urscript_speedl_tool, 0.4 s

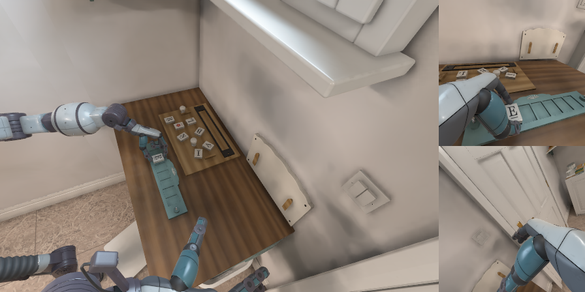R 55 432 93, 53 40 75, 78 10 -61, 119, tips 21 -14 152, 30 130 154, 6 130 155. L -223 820 579, 25 82 -51, -90 0 -44, 27, tips 21 -26 153, 22 -90 155, 9 -56 79. Base. Camera 855, 7 78 62, 100 -9 0

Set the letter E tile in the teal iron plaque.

speedl(in_tool([0.000, 0.000, 0.000, 0.00, 0.00, 0.00]), a=5) # right
rq_move(0) # right
set_thumb([0.000, 0.000, 0.000]) # right
set_index([0.000, 0.000, 0.000]) # right
set_middle([0.000, 0.000, 0.000]) # right
speedl(in_tool([-0.006, 0.000, 0.010, 0.00, 0.00, 0.00]), a=5) # left
rq_move(230) # left
set_thumb([0.000, 0.000, 0.000]) # left
set_index([0.000, 0.000, 0.000]) # left
set_middle([0.000, 0.000, 0.000]) # left
set_base([0.000, 0.000, 0.000])
